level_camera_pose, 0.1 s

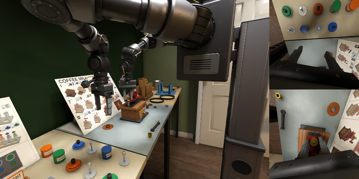R -51 215 794, 0 100 0, -100 0 6, 32. L -152 196 541, 0 100 0, -74 0 67, 76. Base. Camera 1227, -1 19 98, 100 4 0
R487554449500600500400500506032 L462549385500600500426500567076 B500500500

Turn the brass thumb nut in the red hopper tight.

R487554448500600500411500454032
